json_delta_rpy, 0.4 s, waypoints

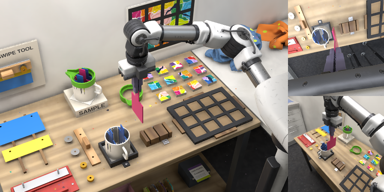R 579 395 1108, 0 0 -100, 14 -99 0, 2. Camera -417 731 2061, 69 -25 -68, -34 -94 1

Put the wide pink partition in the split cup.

{"arm": {"position": {"x": -11.5, "y": 74.7, "z": -12.6}, "rotation": {"roll": 0.0, "pitch": -0.3, "yaw": 0.2}, "grip": 0.03}}
